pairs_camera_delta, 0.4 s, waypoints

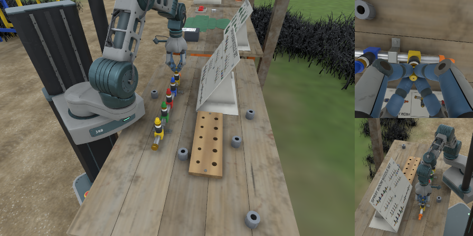R -5 -258 1031, 1 76 65, 76 -43 49, 9, tips 0 -14 157, 14 0 157, 0 14 158, -14 0 157. Base. Camera 588, -2 -76 -65

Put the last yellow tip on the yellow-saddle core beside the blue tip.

position x=+0 y=+2 z=+2 rotation rx=+0.1 ry=+0.0 rz=+0.0 grip=-9 thumb thumb_x=+0 thumb_y=+7 thumb_z=-3 index index_x=-12 index_y=+0 index_z=-6 middle middle_x=+0 middle_y=-12 middle_z=-6 ring ring_x=+12 ring_y=+0 ring_z=-6 | base forward=+0 left=+0 turn_left=+0.0
